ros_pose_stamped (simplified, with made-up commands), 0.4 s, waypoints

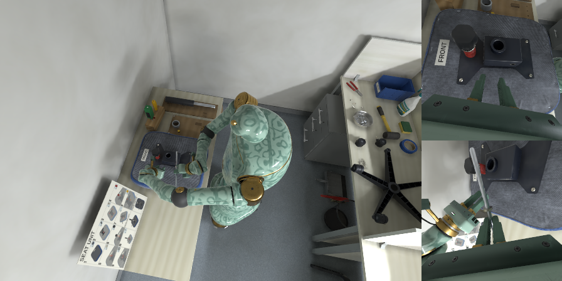R 419 54 223, 65 -11 -75, -76 -16 -63, 7. L 529 5 148, -18 -55 -81, -95 32 -1, 28. Base. Camera 263 524 1517, -3 -47 -88, -100 -2 4
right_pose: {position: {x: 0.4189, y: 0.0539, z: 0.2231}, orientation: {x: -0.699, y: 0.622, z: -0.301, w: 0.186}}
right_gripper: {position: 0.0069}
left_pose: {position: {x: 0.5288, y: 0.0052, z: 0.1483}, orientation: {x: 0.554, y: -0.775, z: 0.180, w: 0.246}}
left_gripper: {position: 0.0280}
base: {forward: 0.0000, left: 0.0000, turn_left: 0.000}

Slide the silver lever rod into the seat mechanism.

right_pose: {position: {x: 0.4679, y: 0.0944, z: 0.0985}, orientation: {x: -0.590, y: 0.687, z: -0.320, w: 0.278}}
right_gripper: {position: 0.0000}
left_pose: {position: {x: 0.5290, y: 0.0048, z: 0.1483}, orientation: {x: 0.554, y: -0.775, z: 0.180, w: 0.246}}
